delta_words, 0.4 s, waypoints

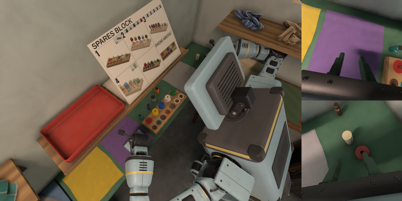R 374 915 958, -32 84 43, 80 0 60, 55. L -171 885 301, -38 86 33, 64 -1 77, 38. Base. Camera 969, -5 84 54, 100 6 0

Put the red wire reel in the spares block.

R right 17 down 1 away 23 tipright 1 L right 0 B500500500
